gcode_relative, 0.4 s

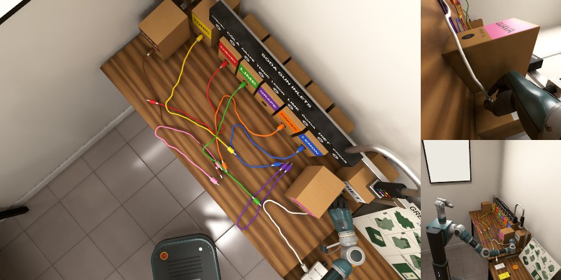R 395 -725 55, 68 -36 -64, 72 47 51, 3, tips 15 34 124, 16 60 125, 7 43 74, -10 40 66, -22 39 59. Base. Camera 605 -240 1338, 8 -2 -100, -17 -99 1

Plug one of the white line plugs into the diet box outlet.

G91 G1 X4.3 Y-15.3 Z2.3 A0.0 B0.0 C0.0 S0.0
M100 (thumb) 0.4 5.2 -1.8
M100 (index) 1.3 -4.4 -1.8
M100 (middle) 0.0 0.0 -2.1
M100 (ring) 0.0 0.0 -2.1
M100 (little) 0.8 -0.1 -1.0
M100 (base) -0.2 0.2 0.0
